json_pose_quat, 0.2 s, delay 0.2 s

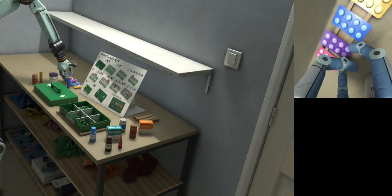R 533 -164 28, 37 -1 -93, -93 -1 -37, 27, tips 0 22 119, 19 10 147, -19 10 147. Base. Camera -393 -2008 779, 62 69 -38, 77 -62 14
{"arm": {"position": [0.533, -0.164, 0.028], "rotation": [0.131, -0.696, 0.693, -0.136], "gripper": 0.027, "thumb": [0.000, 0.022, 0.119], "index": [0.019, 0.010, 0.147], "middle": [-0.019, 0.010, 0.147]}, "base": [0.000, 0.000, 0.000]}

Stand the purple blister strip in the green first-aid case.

{"arm": {"position": [0.512, -0.165, 0.096], "rotation": [0.173, -0.686, 0.684, -0.178], "gripper": 0.012, "thumb": [0.000, 0.021, 0.118], "index": [0.013, 0.009, 0.145], "middle": [-0.013, 0.009, 0.145]}}
